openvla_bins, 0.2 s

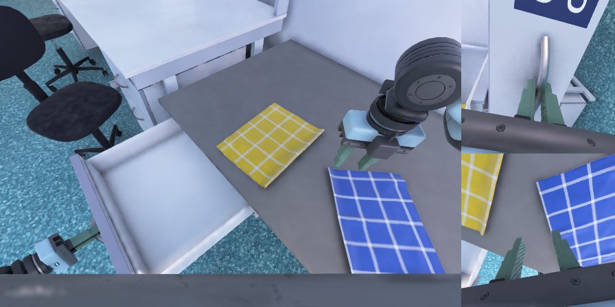R 256 18 435, 0 58 81, 99 14 -9, 40. L -382 221 588, 68 -41 61, -20 70 69, 10. Base. Head 0 54. Camera 1266, 0 -58 -81

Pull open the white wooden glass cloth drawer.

128 128 128 128 128 128 94 125 130 127 128 128 128 1 128 128 128 128 128
